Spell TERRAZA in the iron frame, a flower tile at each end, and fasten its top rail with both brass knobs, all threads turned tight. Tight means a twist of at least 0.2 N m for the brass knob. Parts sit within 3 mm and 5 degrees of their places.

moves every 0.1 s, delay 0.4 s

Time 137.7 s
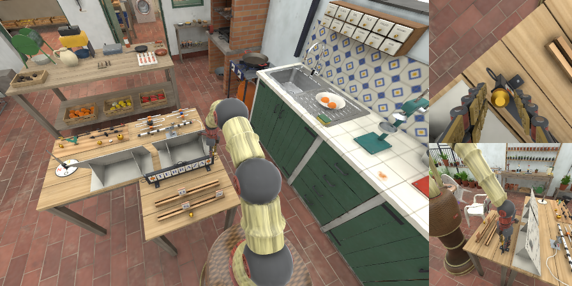C550 R496735428500600501471500404042e514592355

R482499451499461500500
R482499449499462500500
R483499449499462500500
R484498449500462500500
R484499449499462500500
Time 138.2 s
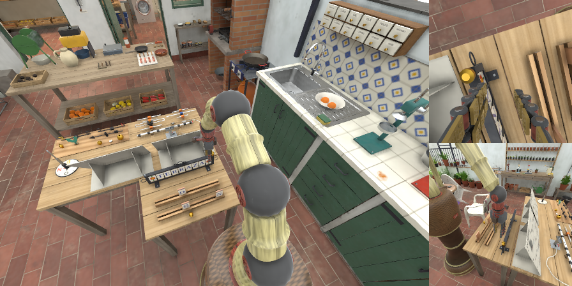C550 R490725411499600502518502402042e512578345

R484498450499462500500
R484499450499462500500
R483499450499463500500
R484499450499463500500
R484498451499462501500
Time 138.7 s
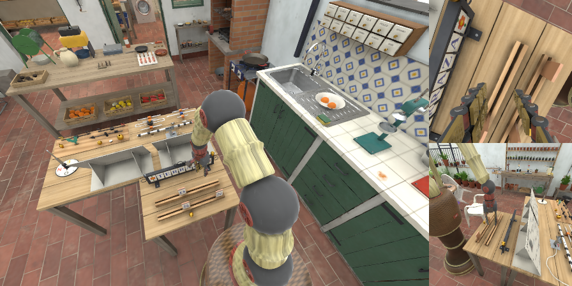C550 R481725384500600502578501438042e506570332

R484499450499462501500
R485501451499460500500
R486507454499459500500
R488521464499471501500
R492535475499485501500
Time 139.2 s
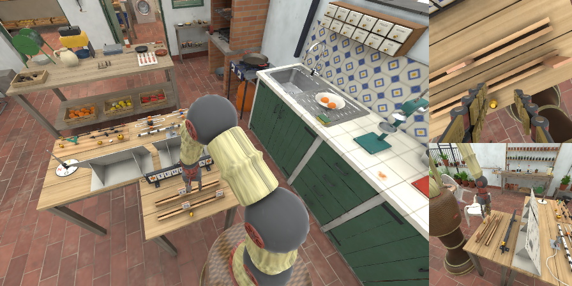C550 R471725357499600502600500504042e500564318

R497545487499494500500
R499547496
R501541500
R502530500
R502514499
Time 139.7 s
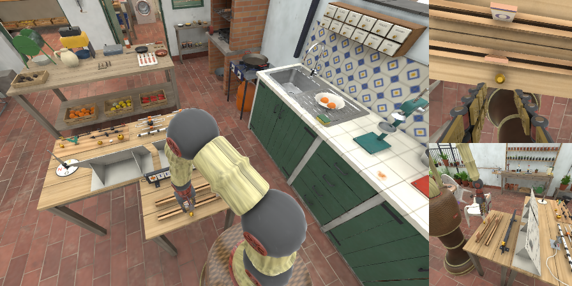C550 R464737339500600501585500553042e490568313

R502503498
hold
hold
hold
hold
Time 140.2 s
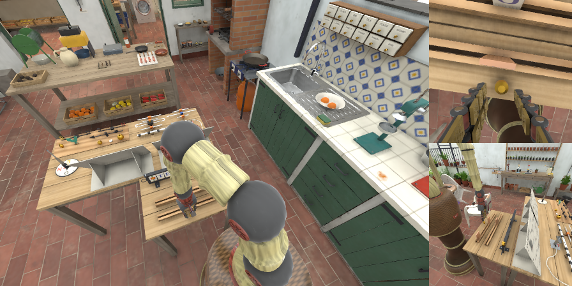C550 R464754337500600501584500554042e482583319

R501499501
R502499501
hold
Re504503499
hold
